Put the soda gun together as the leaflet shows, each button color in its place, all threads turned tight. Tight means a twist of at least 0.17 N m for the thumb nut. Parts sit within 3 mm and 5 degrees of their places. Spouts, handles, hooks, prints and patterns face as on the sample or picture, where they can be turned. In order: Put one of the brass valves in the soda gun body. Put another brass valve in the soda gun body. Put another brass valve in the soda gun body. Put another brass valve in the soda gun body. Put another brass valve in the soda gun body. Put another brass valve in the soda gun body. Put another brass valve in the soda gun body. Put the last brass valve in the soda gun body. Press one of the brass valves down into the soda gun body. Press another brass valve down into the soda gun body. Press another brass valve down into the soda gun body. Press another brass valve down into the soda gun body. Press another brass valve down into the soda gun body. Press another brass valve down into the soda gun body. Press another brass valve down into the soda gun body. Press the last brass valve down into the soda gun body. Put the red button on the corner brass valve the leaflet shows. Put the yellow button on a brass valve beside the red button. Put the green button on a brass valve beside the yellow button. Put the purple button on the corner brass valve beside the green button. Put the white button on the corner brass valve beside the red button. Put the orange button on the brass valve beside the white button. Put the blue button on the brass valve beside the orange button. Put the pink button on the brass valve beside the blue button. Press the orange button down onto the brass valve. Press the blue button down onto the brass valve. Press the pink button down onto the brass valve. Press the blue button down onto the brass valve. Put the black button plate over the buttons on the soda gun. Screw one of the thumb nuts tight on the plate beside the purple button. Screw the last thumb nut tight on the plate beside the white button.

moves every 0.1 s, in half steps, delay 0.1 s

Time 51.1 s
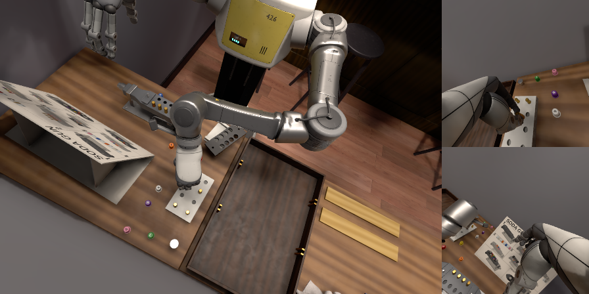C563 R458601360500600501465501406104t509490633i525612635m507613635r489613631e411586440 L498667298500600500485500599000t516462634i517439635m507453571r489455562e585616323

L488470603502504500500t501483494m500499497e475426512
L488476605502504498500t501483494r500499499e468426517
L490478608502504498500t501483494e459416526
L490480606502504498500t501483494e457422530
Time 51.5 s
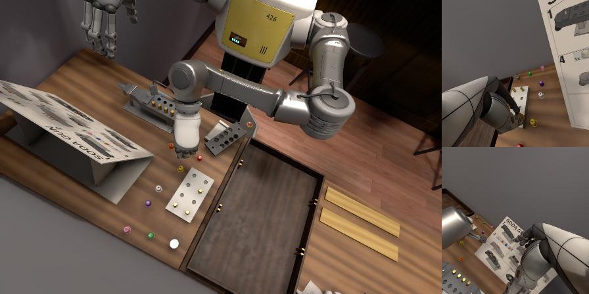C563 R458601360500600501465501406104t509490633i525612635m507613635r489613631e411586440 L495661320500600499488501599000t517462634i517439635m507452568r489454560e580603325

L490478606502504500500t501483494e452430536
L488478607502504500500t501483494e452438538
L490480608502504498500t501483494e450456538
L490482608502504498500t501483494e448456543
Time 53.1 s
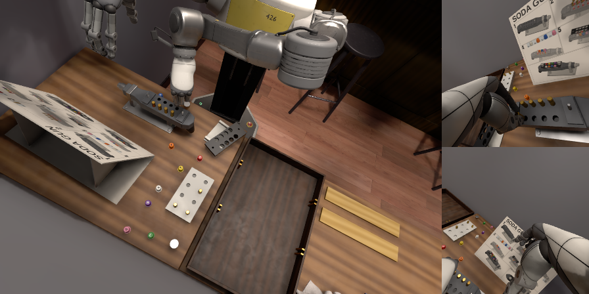C563 R458601360500600501465501406104t509490633i525612635m507613635r489613631e411586439 L489662362500600500494500600001t516462634i517439636m507452568r489454560e557582342

L502514502t499492497m500500501
L504508502t499492497
L504504498t499492497
L504502496t500491497i502510497
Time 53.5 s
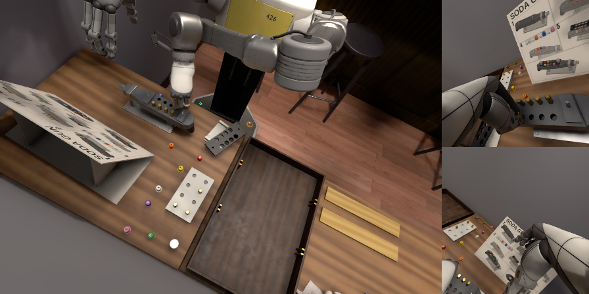C563 R458600360500600500465501406104t509490633i525612635m507613635r489613631e411586439 L489664362500600499494501600000t517462634i517439636m507452569r489454561e556584342

L502504496t500489497i502512496m500500499r500500499
L502504500t500488496i502514495
L504504504t500487496i502515494
Lt500485495i503517493
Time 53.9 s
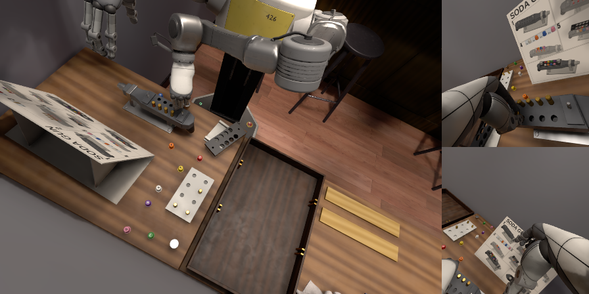C563 R458601360500600500465501406104t509490633i525612635m507613635r489613631e411586439 L489664362500600499494501600000t517461633i517439636m507452568r489454560e557584341

Lt500485495i503518493
Lt500485495
Lt500485495
L504506502t501477491i505525489
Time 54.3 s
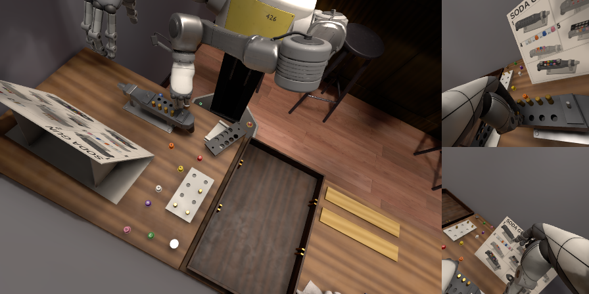C563 R458601360500600500465501406104t509490633i525612635m507613635r489613631e411586439 L489664362500600499494501600000t517461633i517439636m507452568r489454560e557584341

L504510502t502472488i506530485
L504512502t502472488
Lt501473488
Lt501473489
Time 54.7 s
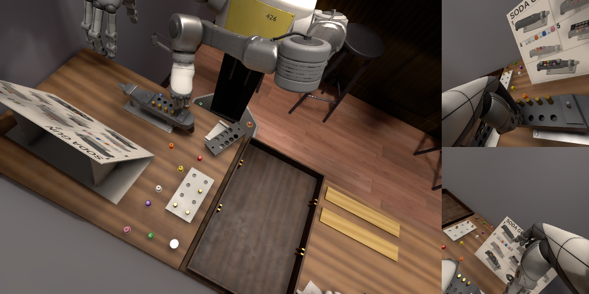C563 R458600360500600500465501406104t509490633i525612635m507613635r489613631e411586439 L489665362500600499494501600000t517460633i517439636m507452568r489454560e557584341

Lt501473489
Lt501473489
L506504503t500477491i505527487
L506494505t500480492i504525489
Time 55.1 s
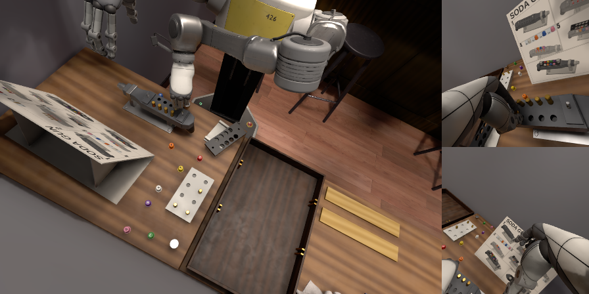C563 R458601360500600500465501406104t509490633i525612635m507613635r489613631e411586439 L489665362500600499494501600000t517460633i517439636m507452568r489454560e557584341

L504482504t500481493i504523490
L502468502t500482493i503521491
L502468500t499489496i501514494
L504482502t499494498i500509497m500500499r500499500
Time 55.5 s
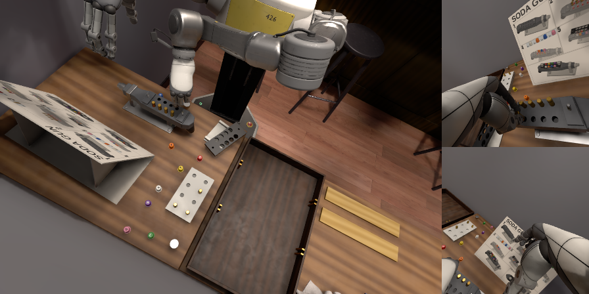C563 R457601360500600501465501406104t509490633i525612635m507613635r489613631e411586439 L489660362500600499494501600000t517461633i520439636m507452568r489454560e557582342

Lt498494498
Lt499493498i500508497
Lt499492498m500500501
L502504502496500500500t499492498r500501500
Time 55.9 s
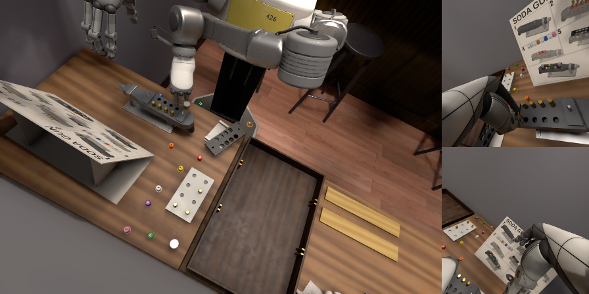C563 R458601360500600500465501406104t509490633i525612635m507613635r489613631e411586439 L489659362500600499494501600001t516463634i518440635m507452567r489453560e558581342

L502514504490500499500t499492498i501507498
L500518504488500501500t499492498r500501501
L502520504t499492498
L502514502t499492498
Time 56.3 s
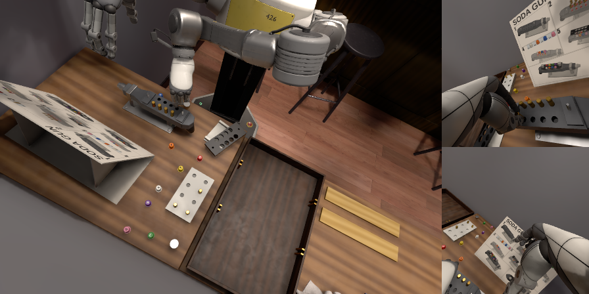C563 R457600360500600500465501406104t509490633i525612635m507613635r489613631e411586439 L488662362500600493494507600001t516462634i517439636m507452568r489454561e555582344

L504510500t499492498
L504504498t499492498
L504500496t499492497
L502500496t499491497i501509497
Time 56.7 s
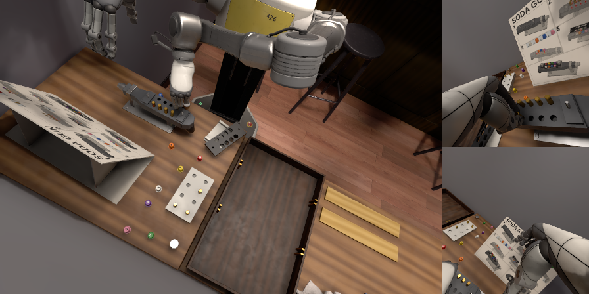C563 R458600360500600500465501406104t509490633i525612635m507613635r489613631e411586439 L489664362500600493494507600001t516463634i517439636m507452568r489454561e554583343

L502502500t499492497i501508497
L504504504t499492498
Lt499492497
Lt499490497i502511496
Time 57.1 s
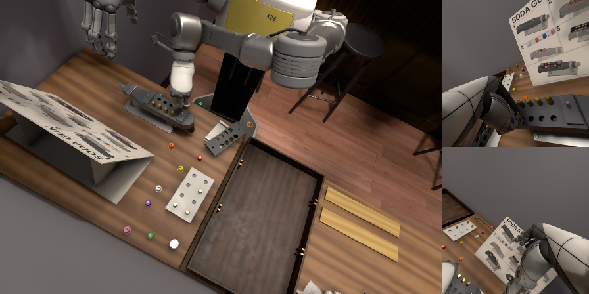C563 R458601360500600500465501406104t509490633i525612635m507613635r489613631e411586439 L489665362500600493494507600000t516462634i517439635m507452568r489454561e554584343

Lt499488497i502512496r500499499
Lt499487496i502514495
L502504502t500479492i504521491
L502510500t501474489i505527487
L504516500t501474489
L506518503t501474489i505528487
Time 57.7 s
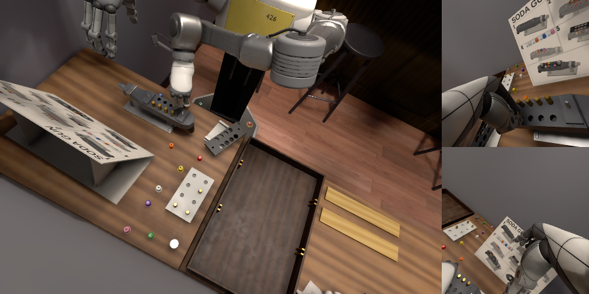C563 R458600360500600500465501406104t509490633i525612635m507613635r489613631e411586439 L488665362500600493494507600000t517461633i517440635m507452568r489453560e554584343

L506518503t501475490
Lt501475490
Lt502475490m500500499
Lt502475489
Lt502475489
L504510500t501487496i502515495e496500504
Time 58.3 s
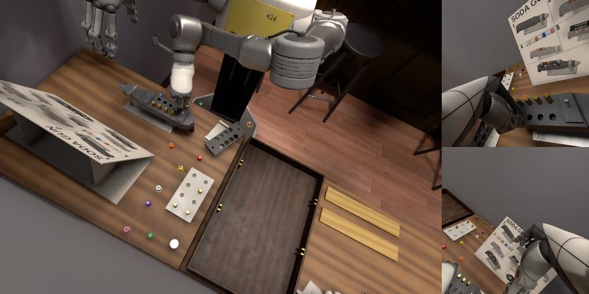C563 R458601360500600500465501406104t509490633i525612635m507613635r489613631e411586439 L489666362500600493494507600000t517460633i518439636m507451568r489453560e554585343

L502502500t500500501i500501500m500500501e495496506
L502498500t500501500i500499500e498498502
L502496500e500500500
L504484500t500500499i500500499e502496500
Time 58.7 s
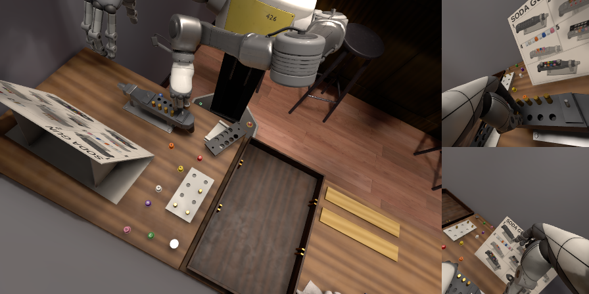C563 R457601360500600501465501406104t509490633i525612635m507613635r489613631e411586439 L488666362500600493494507600001t517462634i518438636m507452568r489453560e554584344

L504466500t500500499i500499499e508484501
L509448485500504500500t499504500i499495500r500500501
L520440458502510500500t499507500i499492500m500502504r500502505
L529450430504514500500t499505501i498494500m500501504r500501505
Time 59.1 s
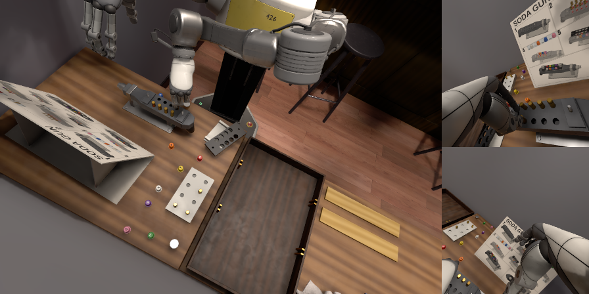C563 R457600360500600500465501406104t509490633i525612635m507613635r489613631e411586439 L489660361500600493495507600003t516463633i518436635m507451568r489453560e557580343

L536472411502516500500m500501508r500501506
L539490401502516500500m500500505r500501505
L537498401502516500500r500502505
L537502401502516500500m500500502e584514466
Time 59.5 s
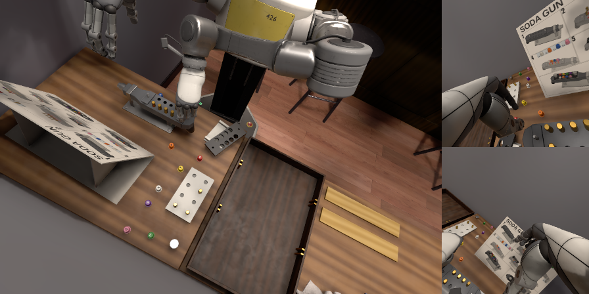C563 R458601360500600500465501406104t509490633i525612635m507613635r489613631e411586439 L495653343500600495507505600011t515468634i516430635m507453576r489455568e575578334

L539506403502514500500m500500502r500501502
L539516403502514500500t500501500m499500502
L537526405502516500500m499500502
L537536407502516500500m500500502
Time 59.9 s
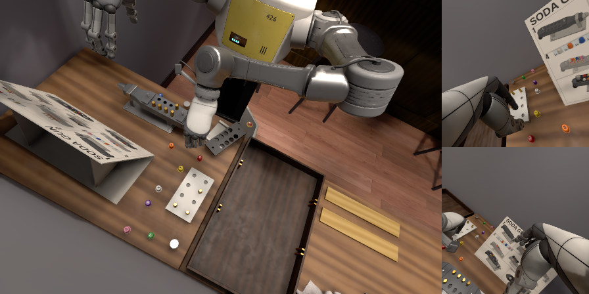C563 R458600360500600500465500406104t509490633i525612635m507613635r489613631e411586440 L503655322500600498518502598011t515468634i516430635m507453578r489457571e592582327

L536542411502516500500e556540481
L534550415502514500500e548540484
L530554420500514502500e542546486
L524556438500512502500e529546489
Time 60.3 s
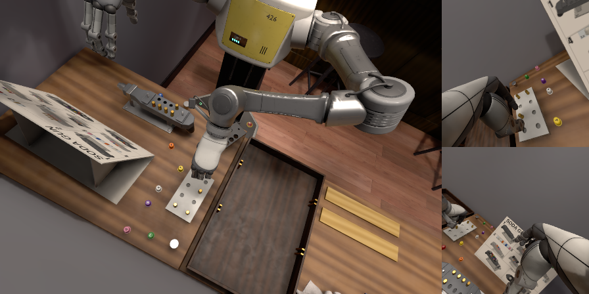C563 R458600360500600500465501406104t509490633i525612635m507613635r489613631e411586440 L510664303501600500529500596011t515469634i516430635m507454580r489457571e605589323

L515552467500508502500
L507538489
hold
hold
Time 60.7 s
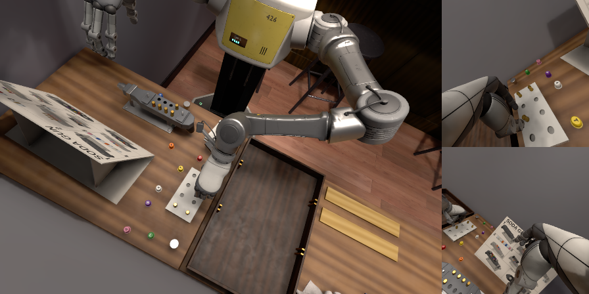C563 R458601360500600501465501406104t509490633i525612635m507613635r489613631e411586440 L514675294500600500535500594011t515469634i516430635m507453580r489457571e609597321

L502498502500500500500
hold
hold
L502518500
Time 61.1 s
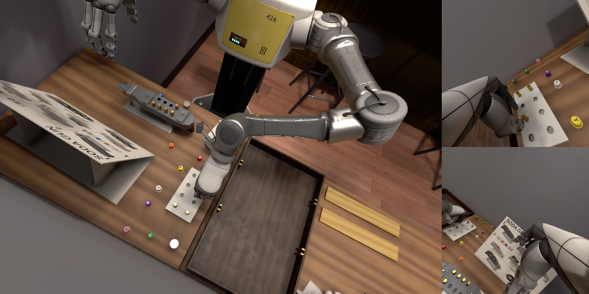C563 R458600360500600500465501406104t509490633i525612635m507613635r489613631e411586440 L514675294500600500535500594011t515469634i516430635m507453580r489457571e609598321

L502536498
L502538498
L502526500
L502512502
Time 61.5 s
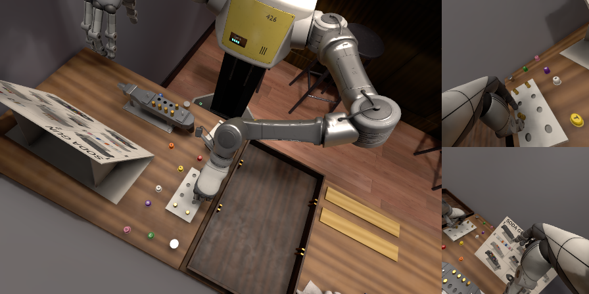C563 R458601360500600501465501406104t509490633i525612635m507613635r489613631e411586440 L513682293500600500535500594011t515469634i516430635m507453580r489457571e608603321

hold
L504498502
hold
hold
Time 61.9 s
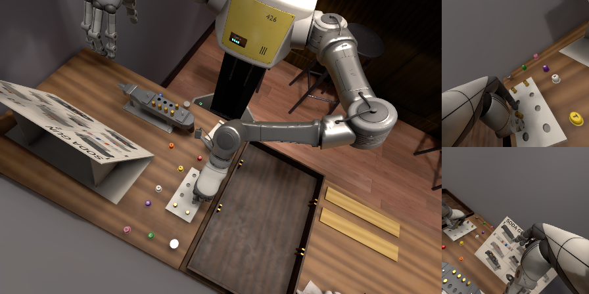C563 R458600360500600500465501406104t509490633i525612635m507613635r489613631e411586440 L514683293500600500535500594011t515469634i516430635m507453580r489457571e608603321

hold
Lt500497500i500503500
Lt501495500i501505500
hold
Lt501496500i501505500
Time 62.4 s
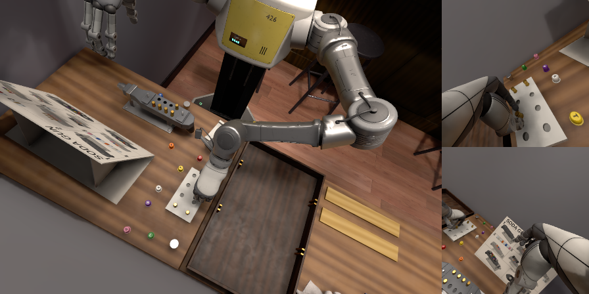C563 R458601360500600500465501406104t509490633i525612635m507613635r489613631e411586440 L514683293500600500535500594006t516466634i517433635m507453580r489457571e608603321

Lt501496500i500505500
Lt501496500i500505500
Lt501496500i500501500
Lt500495498i501506498
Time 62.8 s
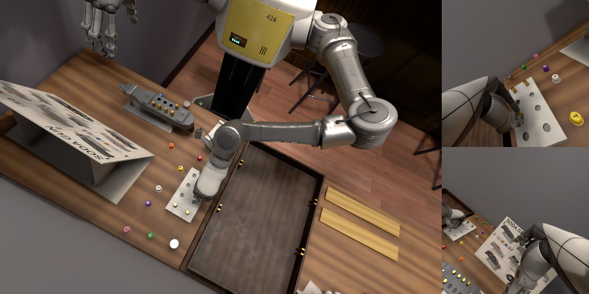C563 R458601360500600500465501406104t509490633i525612635m507613635r489613631e411586440 L514683293500600500535500594001t516463635i517437636m507453580r489457571e608603321

Lt501489496i502512495m500500497r500500497
Lt501484494i503518493
L502486502t501484495i503516494m500500496r500500497
L502464502500504500500t501484494m500500497r500500497e500472504
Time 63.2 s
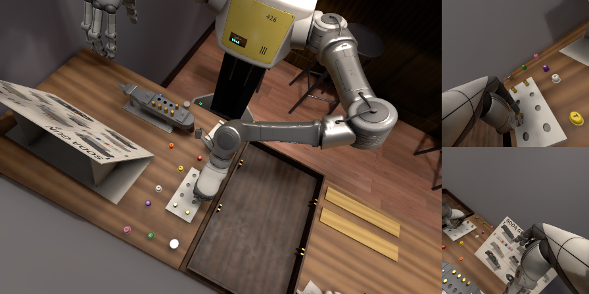C563 R458601360500600501465501406104t509490633i525612635m507613635r489613631e411586440 L514683293500600500535500594000t517461634i518439635m507453577r489457568e608603321

L497438514500512500500t501484494m500500497r500500497
L489416531500524500500t501485495m500500497r500500497
L481416554500532500500t501485495m500500497r500499497
L471434578500534500500t501485495m500500497r500499497e497458510
